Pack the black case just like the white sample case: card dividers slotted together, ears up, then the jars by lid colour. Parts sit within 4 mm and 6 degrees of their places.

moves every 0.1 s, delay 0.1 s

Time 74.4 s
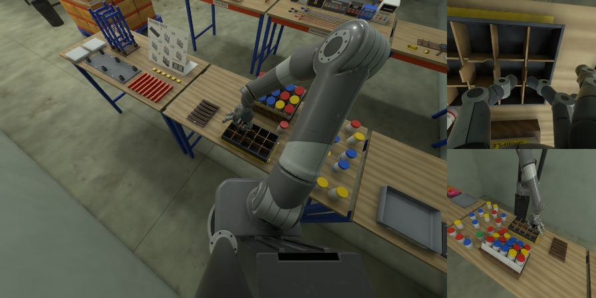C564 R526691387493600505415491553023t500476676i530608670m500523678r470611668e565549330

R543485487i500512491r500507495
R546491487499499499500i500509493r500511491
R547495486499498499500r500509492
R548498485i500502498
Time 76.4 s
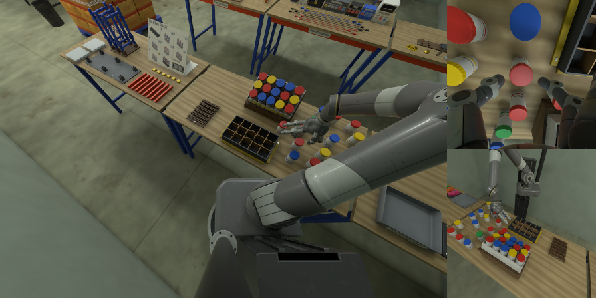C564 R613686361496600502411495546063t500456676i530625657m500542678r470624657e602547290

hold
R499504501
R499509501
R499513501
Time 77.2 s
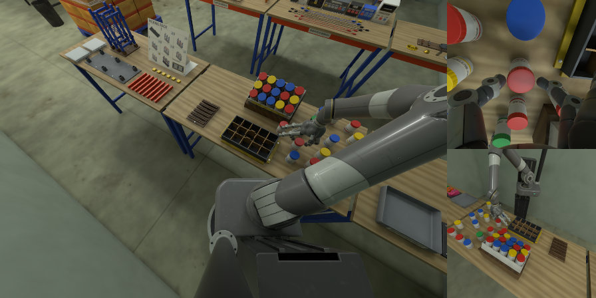C564 R613693361496600502411495546056t500459676i530625657m500538678r470624657e604551294

R500501500t500501500i500500499m500496500
Rt500499501i500501499m500496501
Rm500500501
Rt500508499i500498502m500490498r500499501
Rt500516496i500493506m500479493r500496504
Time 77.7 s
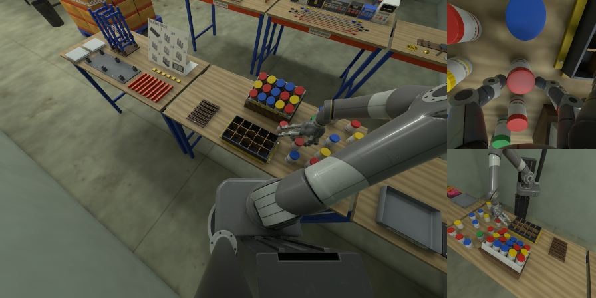C564 R613694361496600502411495546052t500460676i530625656m500535678r470624658e604552294

R500499499t500521494i500493506m500471490r500492507
R499494499t500519495i500492506r500491507
R498487500t500520495i500492506m500471491r500492506
R494478499i500492506r500492506
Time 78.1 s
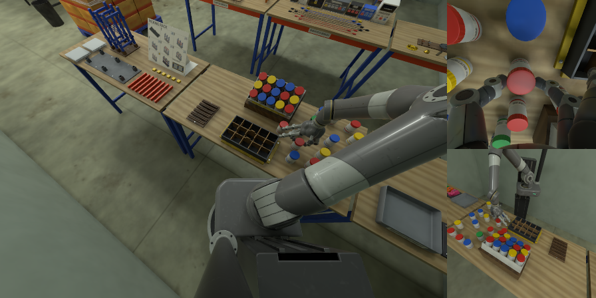C564 R612693361496600502411495546047t500463675i530617663m500533678r470617664e604551294

R489471497i500492505r500492505
R484472495499505500500i500492505m500470490r500493505
R480478495499511500500i500492505r500496502
R477483495500514500500i500492505r500497502
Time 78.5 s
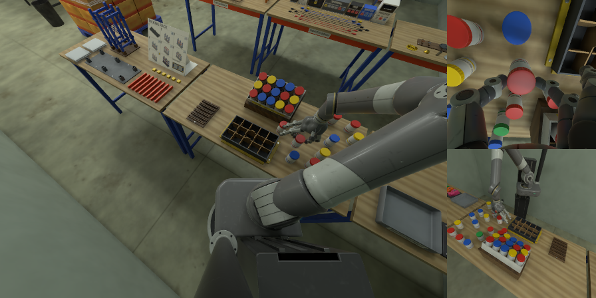C564 R608682360496600502413496549047t500463675i530607670m500533678r470607671e597543290

R474485493500516500500i500492504r500499500
R470487491500517500500r500497501
R466489490500516501500i500496502
R463491490500515501500i500497501r500495502
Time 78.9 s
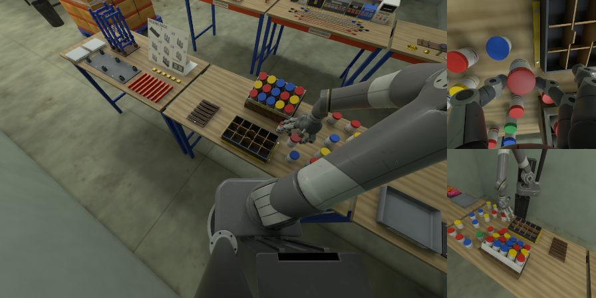C564 R596675357498600503427496568047t500463675i530598675m500533678r470604672e585534288

R461493489500514500500i500497501r500494503e474486496
R456494488499514500500e473487496
R454495487499514501500r500495502e469487496
R458495488500515501500
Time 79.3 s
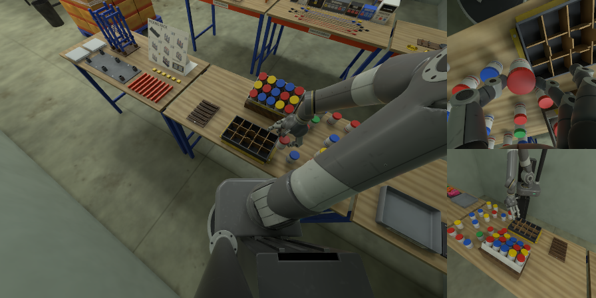C564 R578672352499600503445496583047t500463675i530594676m500533678r470598675e572528286

R463496490500516501500
R473498493500514501500
R483500495500512501500
R491500498500510501500
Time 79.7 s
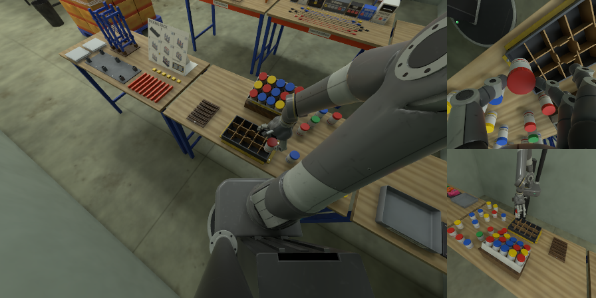C564 R562671347499600504466496594047t500463675i530594676m500533678r470594676e560523284

R496500499500507501500
R498500500
R499500500499501500500
R500500500
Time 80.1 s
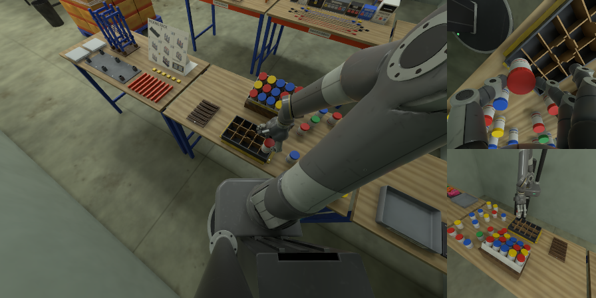C564 R559671346499600504477495597047t500463675i530594676m500533678r470594676e558523284

hold
hold
R500504500501501500500
R500509500
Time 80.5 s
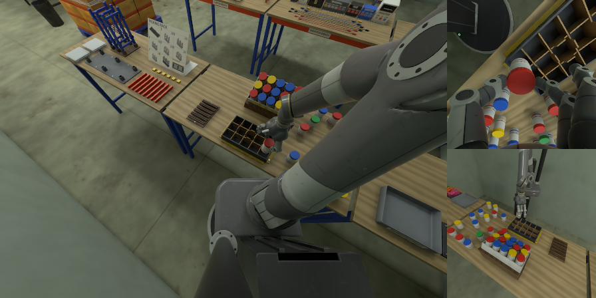C564 R559671346499600503477496597047t500463675i530594676m500533678r470594676e558523284

R500512500
R500513500
R500514499
R500516499
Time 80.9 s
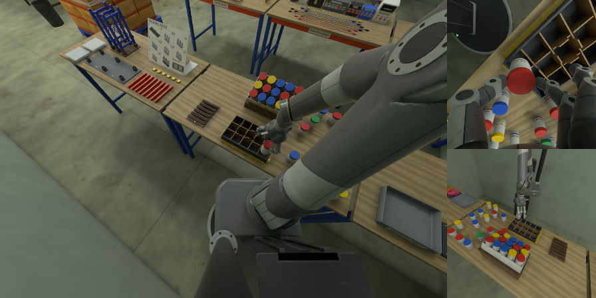C564 R559676346499600504478496597047t500463675i530594676m500533678r470594676e562525289

R500517500
R500519500
R500521500
R500521500
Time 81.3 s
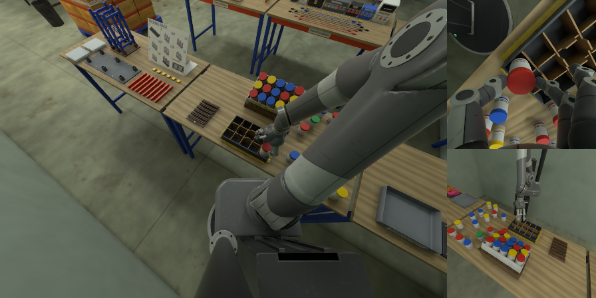C564 R559684346499600504478496597047t500463675i530594676m500533678r470594676e566528296

R500517500
R500512499t500515496m500477493
R500506499t500505499m500492498
Rt500499500m500501500
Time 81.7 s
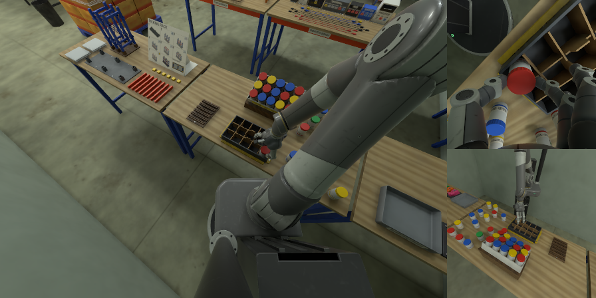C564 R559693346499600504478496597047t500463675i530594676m500533678r470594676e567533305

Rt500498500m500502500
Rt500497500m500503500
Rt500496500m500503500
Rt500494500i500514493m500506500r500514493
Rt500496500i500517491r500517491
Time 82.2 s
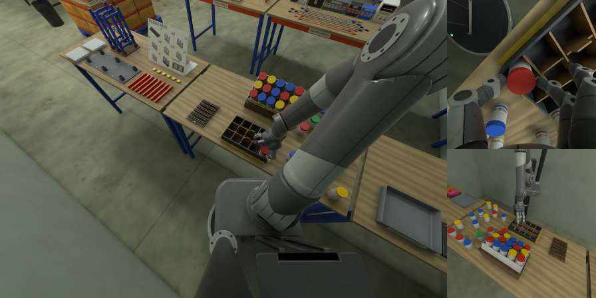C564 R559693346499600504478495597056t500459676i530595676m500538678r470595676e567533305

Ri500517490r500517490
R500499500i500516489r500516489
R501495500i500513490r500513490
R505489500i500510492r500510492
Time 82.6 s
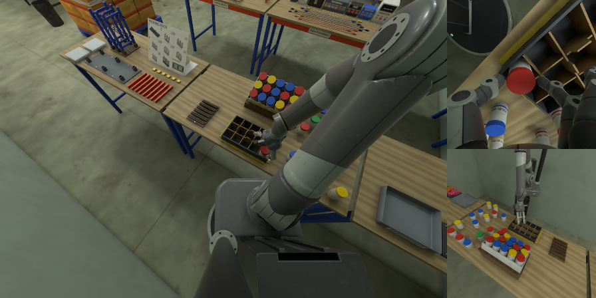C564 R559692346499600504478496597063t500456676i530617663m500542678r470617663e567533305

R517484499
R529482499
R540485499e519498474
R547491499i500501499e523502479
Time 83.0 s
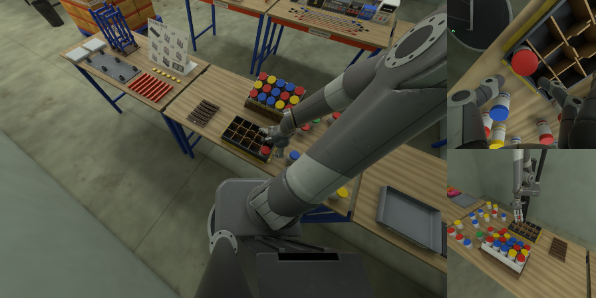C564 R569685346499600505478495597063t500456676i530624658m500542678r470624657e570530297

R550496499e524505485
R550498499
R550500499
R550500499
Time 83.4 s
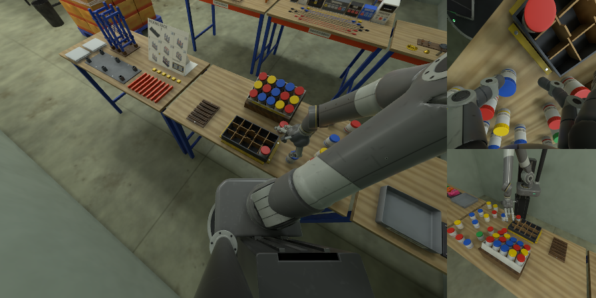C564 R591683346498600504478495597063t500456676i530624657m500542678r470624657e580532289

R550500499
R551500498
R550500498
R550500499e523514491
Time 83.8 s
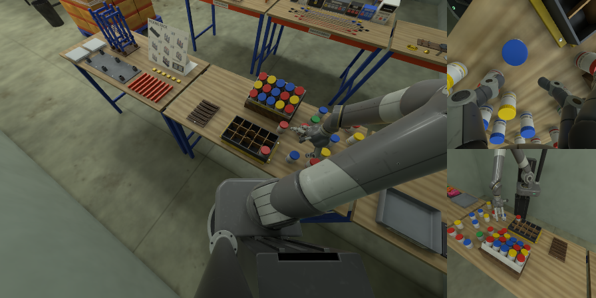C564 R614684345498600504478495597063t500456676i530625657m500542678r470624657e590537285

R550501499
R549502499
R545503499
R539503499
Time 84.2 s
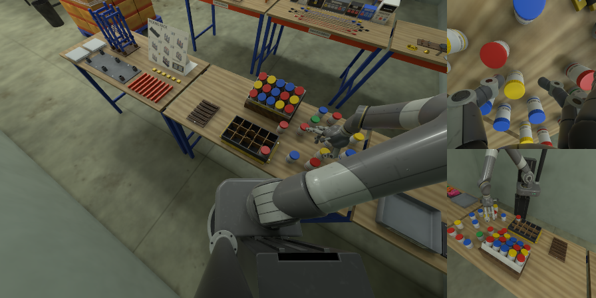C564 R636684345498600504478495597063t500456676i530625657m500542678r470624657e601544282

R527504499
R515505499
R506503500
hold
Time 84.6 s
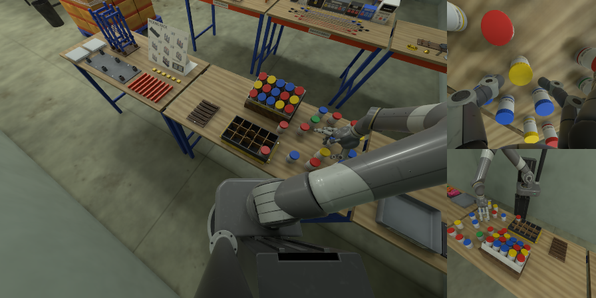C564 R647686344498600504478496597063t500456676i530625657m500542678r470624657e607550281

hold
hold
R499504500
R499509500
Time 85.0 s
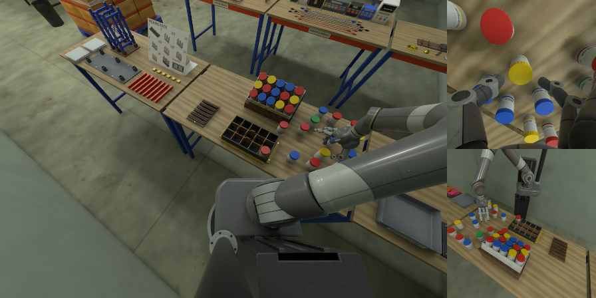C564 R647686344499600504478496597063t500456676i530625657m500542678r470624657e607550282

R499513500
R499515500t500504500m500496500
R499513500t500507500m500494500
R499509500t500505500i500498502m500492499r500499501
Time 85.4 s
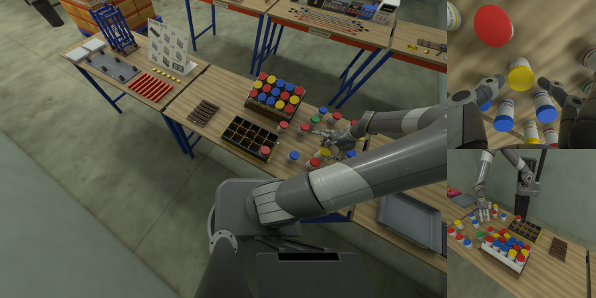C564 R646692344499600504478496597060t500457676i530625657m500540678r470624657e609552283

R500505500t500502500i500501500m500498500r500501499
Rt500499500m500496500
Rm500496501
hold
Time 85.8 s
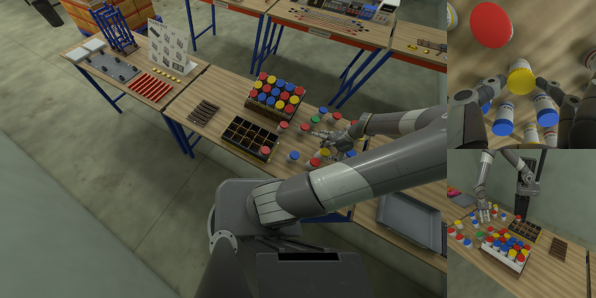C564 R646694344499600504478496597052t500460676i530624657m500535678r470625657e610554284

Rt500508499i500499501m500490498r500497503
Rt500516497i500496503m500480494r500493506
R500499499t500521495i500492506m500473490r500493506
R499493500i500492506r500492506
R498486501t500521495i500492506m500471490r500492506
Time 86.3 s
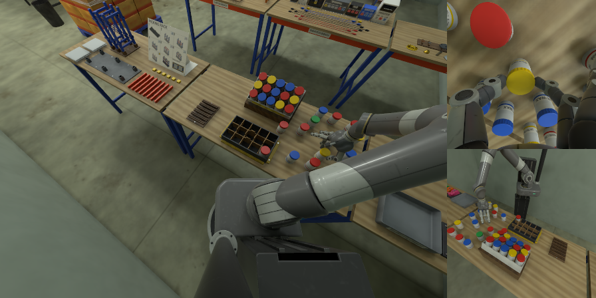C564 R646694344499600504478496597047t500462676i530619662m500532678r470619661e610554284

R494474501i500492505r500492506e489486491
R488464502i500492505r500492505
R477461504i500492505r500492505
R466465507i500492505m500472491r500492505
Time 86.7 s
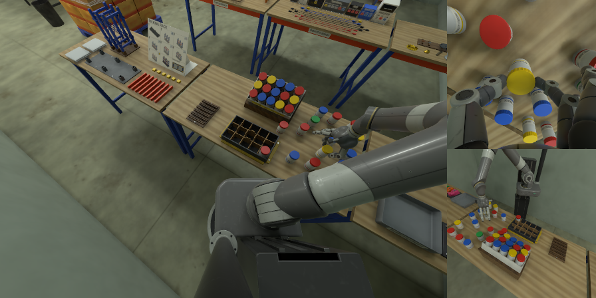C564 R643683345499600505478495597047t500462676i530609669m500532678r470610668e604547281

R457475509t500520495i500492505r500492505
R452484510i500492504r500493504
R450492510
R450496510
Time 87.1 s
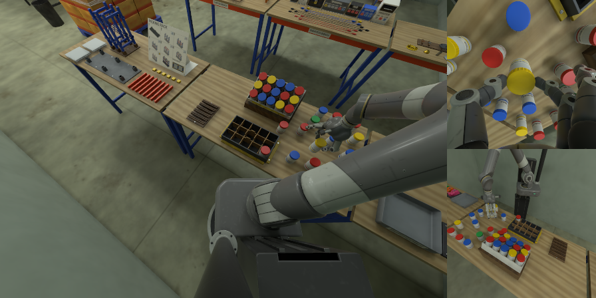C564 R626672348500600505478495597047t500463676i530600674m500533678r470601674e591536281

R449498510t500518495i500497501m500473491r500498501e481490505
R449498510
R449499509
R449499510r500499500
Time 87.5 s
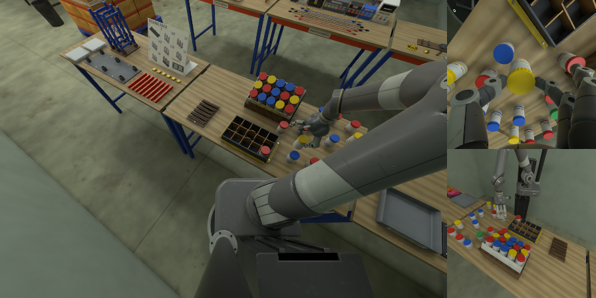C564 R603670353500600504478496597047t500463676i530595676m500533678r470598675e581531284

R449499510
R450499510r500499500
R457499509r500498501
R465500507
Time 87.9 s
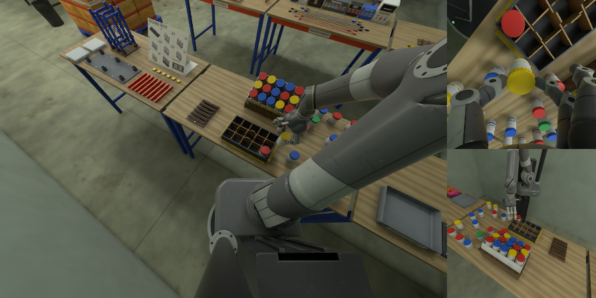C564 R580670357500600504478496597047t500463676i530594676m500533678r470597676e571528288

R476501504
R486501502
R493501501
R497501501
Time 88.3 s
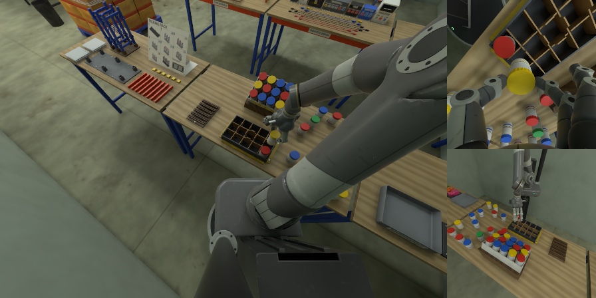C564 R568671359500600504478496597047t500463676i530594676m500533678r470595676e568527291

hold
hold
hold
R500504500
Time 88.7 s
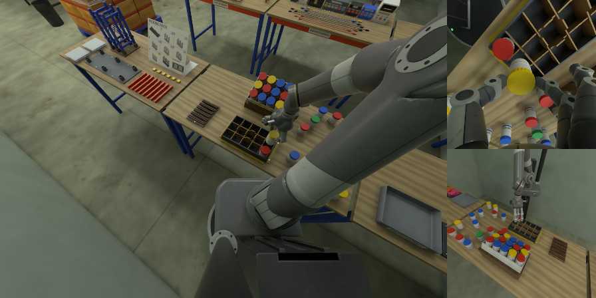C564 R567671359499600504478496597047t500463676i530594676m500533678r470595677e568527291

R500508500e508504505
R500511500
R500513500
R499515500
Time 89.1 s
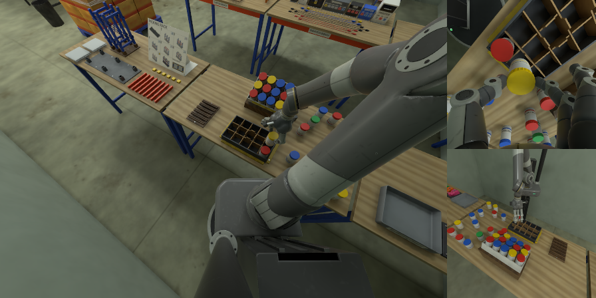C564 R567675359499600504478496597047t500463676i530594676m500533678r470595677e570529294

R499516500
R500517500
R501518499
R500520500
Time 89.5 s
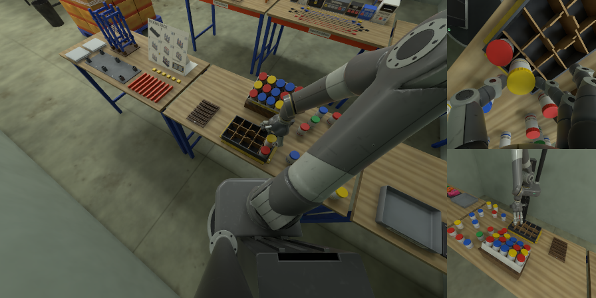C564 R567683360499600504478496597047t500463676i530594676m500533678r470595677e573532299

R500521500
R500517500
R500512500t500514497m500479494
R500506500t500505499m500493498
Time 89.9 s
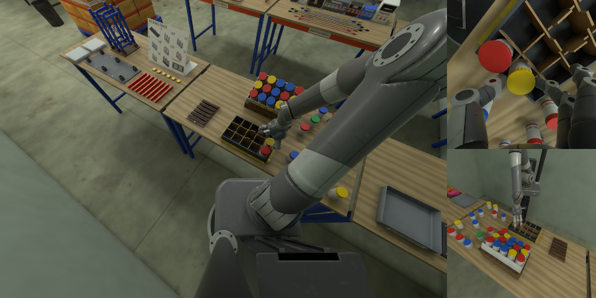C564 R567692359499600504478496597047t500463676i530594676m500533678r470595677e576537306

Rt500499500m500501500
R500500500t500498500m500502500
Rt500497500m500502500
Rt500496500m500503500
Rt500493500i500514493m500507500r500514492
Rt500496500i500520489m500506500r500522487
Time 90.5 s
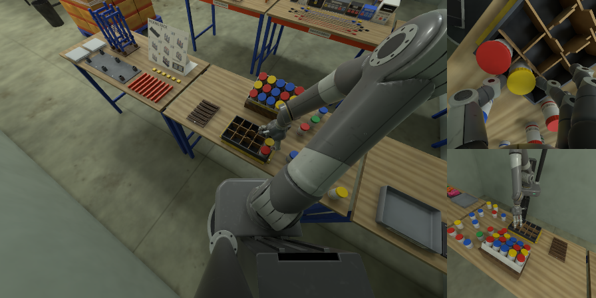C564 R567693360499600504478496597054t500459676i530594676m500536678r470595677e576538308

Ri500522486r500523486
R500499499i500516489r500515489
R500494499i500511491r500509493
R501487500i500506495r500505495
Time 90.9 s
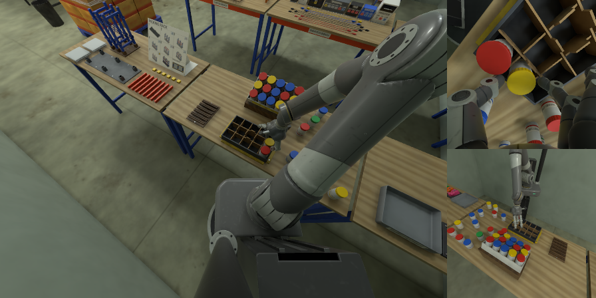C564 R567693359499600504478495597063t500456676i530618663m500542678r470619662e576538308

R502475501i500502498r500503497
R504464502r500501499
R509457504i500505496r500503497
R514455507r500503497e492486470
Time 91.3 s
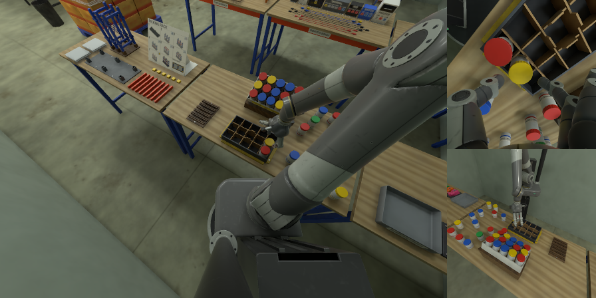C564 R568682360499600505478495597063t500456676i530621660m500542678r470620661e573532299

R522458511499503500500i500503497r500505496e495491477
R530464515499507500500
R537474519500511501500r500505496
R542483521500514501500r500504497
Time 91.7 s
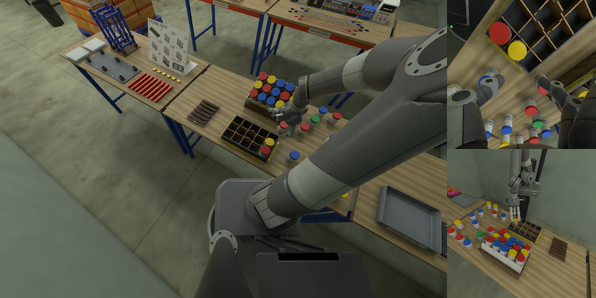C564 R578663364500600505483496598063t500456676i530624657m500542678r470622660e570527289

R545492521499514500500r500502498
R546498522500512500500
R546500523500512500500
R546500522500512499500
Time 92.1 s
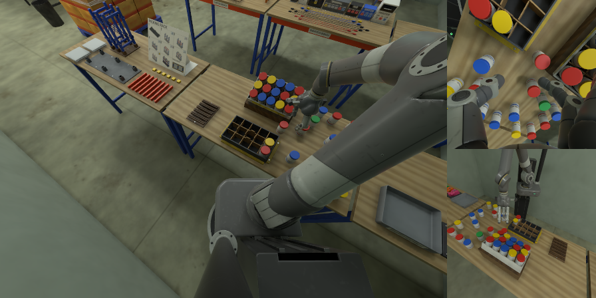C564 R597659374500600504503496600063t500456676i530625657m500542678r470624658e578532293

R545501521500512499500e522519515
R542504520501512499500e522520515
R537514517501511499500e520521516
R529525514500508499500
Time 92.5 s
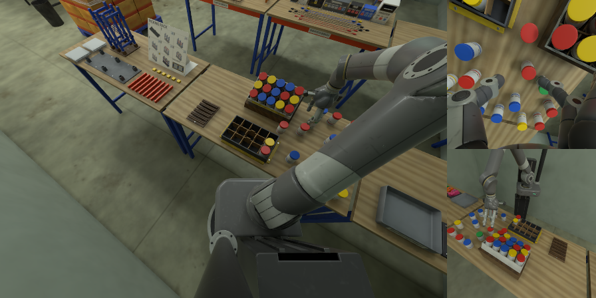C564 R617659383500600504522496597063t500456676i530625657m500542678r470623659e588541300

R519534510
R512538506501501499500
R506538503
R503535502
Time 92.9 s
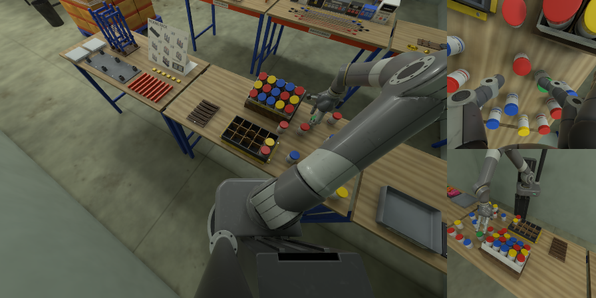C564 R627673388501600503530497595063t500456676i530625657m500542678r470623659e596551308

R500527501
R499517500
R499507500
R499502500
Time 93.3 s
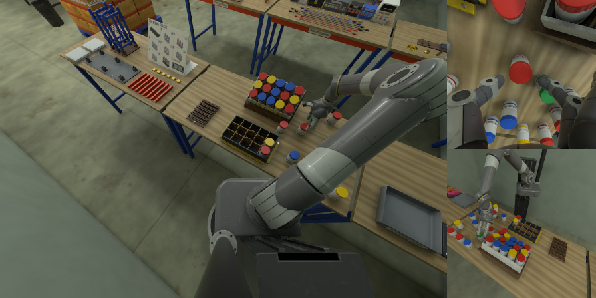C564 R628685389501600504530496595063t500456676i530625657m500542678r470623659e599557312

hold
hold
R500503500
R500508500
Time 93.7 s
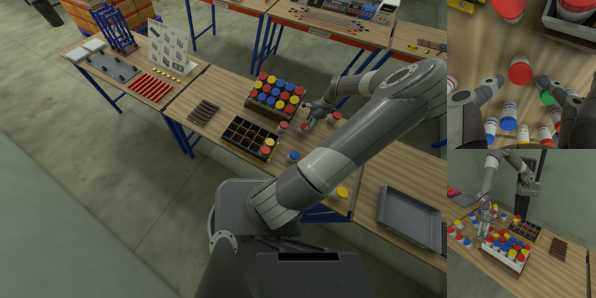C564 R628686389501600504530496595063t500456676i530625657m500542678r470623659e599557312

R500513500
R500515500t500504500m500496500r500502498
R500513500t500507500m500494500
R500509500t500505500i500498502m500492499r500501499
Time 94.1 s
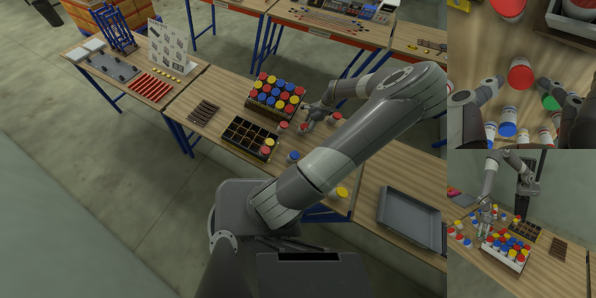C564 R628691389501600504529496595062t500456676i530625657m500542678r470623659e600560314

R500504500i500500501m500497500r500502498
R500501500t500500501m500495500
Rt500501500m500499500
Rt500509498i500498502m500487497r500501499
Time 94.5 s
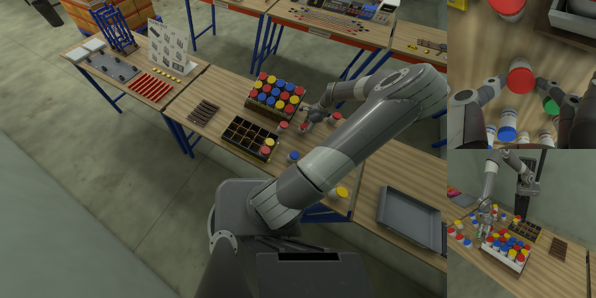C564 R628694389501600504530496595052t500460676i530625657m500536678r470621660e601561315

Rt500517496i500495504m500477494r500497502
Rt500520494i500491507m500472491r500494505
R500499500i500492507r500493505
R500494500t500521495i500492506m500471491r500495504e502498495
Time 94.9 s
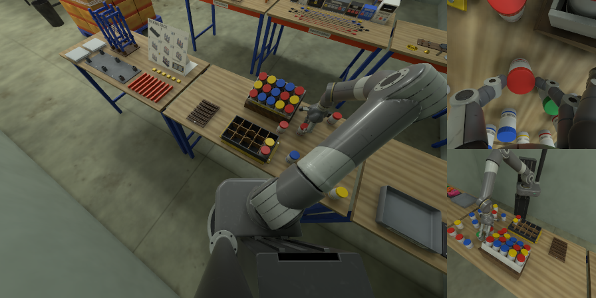C564 R628694389501600504530496595048t500462676i530618662m500533677r470616665e601561315

R499486500t500520495i500492505r500495503
R499474498i500492505r500494504
R497463498i500492505
R493456495i500492505r500494503
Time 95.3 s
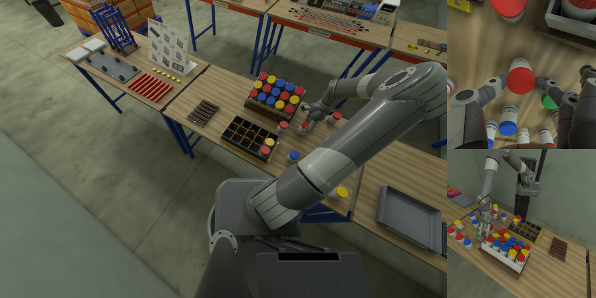C564 R628688389501600504530496595047t500463675i530608669m500534678r470609670e600558312

R489454492500499500500
R484460488500496501500
R478469483500492501500i500498501r500495503
R471482479499489500500r500494503
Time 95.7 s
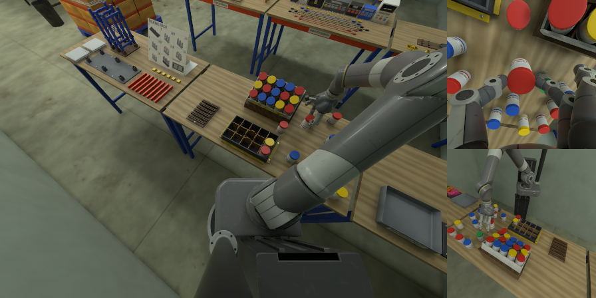C564 R623669385502600505527495596047t500463675i530601674m500534678r470603673e593546304

R465492476499486500500e485481481
R459498478499486501500i500498500e486484482
R455500481499486501500r500497501
R451500488500486501500i500498501
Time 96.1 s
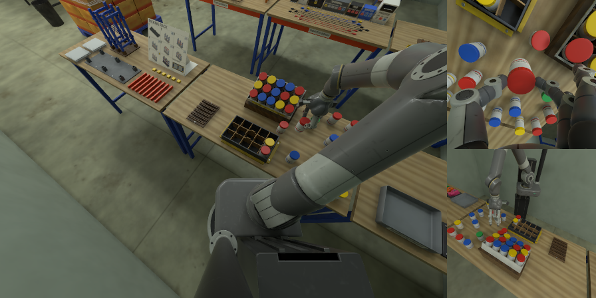C564 R608664375501600505507495600047t500463675i530599675m500534678r470597676e585537295

R450500495500487500500i500497501
R453502499499488500500
R458506502499489501500
R469509502500492501500
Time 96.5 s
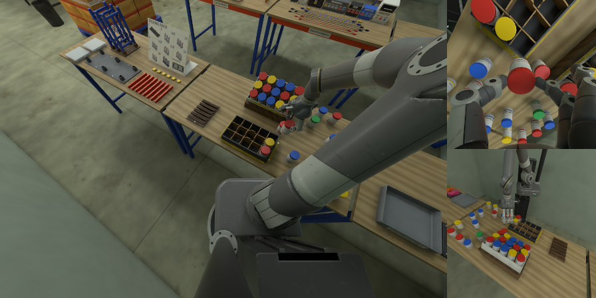C564 R586664372500600505487495599047t500463675i530595676m500534678r470594676e577532294

R480512501500494501500
R490511500
R496509500
R498505500
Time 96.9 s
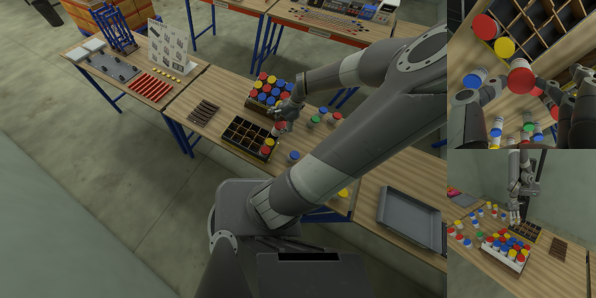C564 R576669372499600504477495597047t500463675i530595676m500534678r470594676e576532297

R499502500
hold
hold
hold
R500504500e505502502
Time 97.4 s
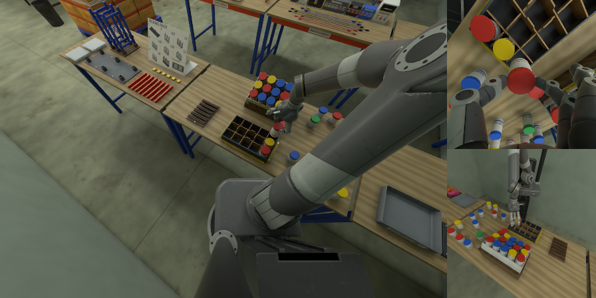C564 R576671373499600505477495597047t500463675i530595676m500534678r470594676e576533298

R501508500e506504504
R501512500500500499500e504505506
R500513500
R500514499
